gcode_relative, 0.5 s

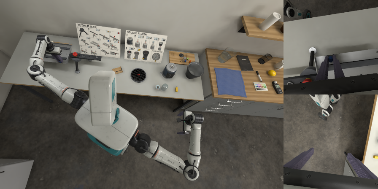R 329 -430 254, 0 0 -100, 90 43 0, 128. L 263 754 147, 0 0 -100, -49 87 0, 16. Base. Camera -2 -148 1218, 36 9 -93, 52 -84 12

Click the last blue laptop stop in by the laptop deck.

T2 G91 G1 X0.4 Y0.0 Z6.1 A0.0 B0.0 C0.0 S28.4
